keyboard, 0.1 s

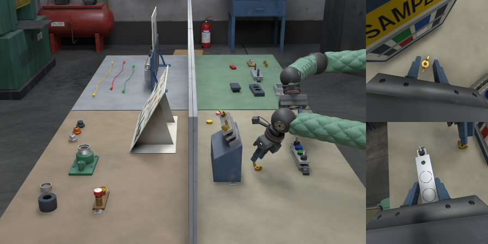R 449 727 1764, 0 76 -65, -100 0 0, 40. L 279 795 1601, -34 87 36, 74 0 68, 32. Camera 1730, 0 38 93, 100 1 0

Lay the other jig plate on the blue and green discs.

R> d2 f2 s21 x16
